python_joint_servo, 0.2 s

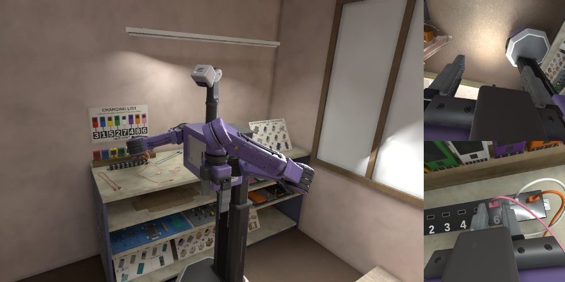R joints 82 -1 -72 110 -66 47 132, 260 -715 54, 0 -64 -77, -100 -1 1, 25. L joints 70 105 144 116 37 165 124, 308 462 350, 0 0 -100, 0 -100 0, 94. Torso joints 753. Base. Camera 675 1038 753, -49 -81 -30, -86 51 4
right.servo_j([1.435, -0.014, -1.262, 1.925, -1.160, 0.826, 2.308])
right.gripper.move(0.025)
left.servo_j([1.225, 1.827, 2.510, 2.021, 0.641, 2.872, 2.167])
left.gripper.move(0.094)
torso.move(0.753)
base.move(0.000, 0.000, 0.000)

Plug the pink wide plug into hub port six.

right.servo_j([1.433, -0.018, -1.261, 1.931, -1.152, 0.826, 2.305])
right.gripper.move(0.030)
left.servo_j([1.225, 1.825, 2.511, 2.022, 0.640, 2.873, 2.169])
